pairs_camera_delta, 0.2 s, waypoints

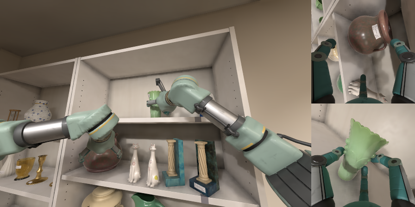R 22 11 529, -26 20 94, 97 6 26, 55, tips 0 -57 146, 19 17 144, -18 15 144. L -228 192 447, -34 61 72, -17 -79 59, 140, tips 0 78 147, 68 -39 146, -67 -39 146. Camera 227, 0 -98 21

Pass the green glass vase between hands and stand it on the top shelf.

R: position x=+0 y=-3 z=+1 grip=+42 thumb thumb_x=+0 thumb_y=-7 thumb_z=+0 index index_x=+30 index_y=+12 index_z=+2 middle middle_x=-22 middle_y=+10 middle_z=+2 | L: position x=+0 y=+0 z=+0 grip=-1 thumb thumb_x=+0 thumb_y=+0 thumb_z=+0 index index_x=-1 index_y=+0 index_z=+0 middle middle_x=+1 middle_y=+0 middle_z=+0
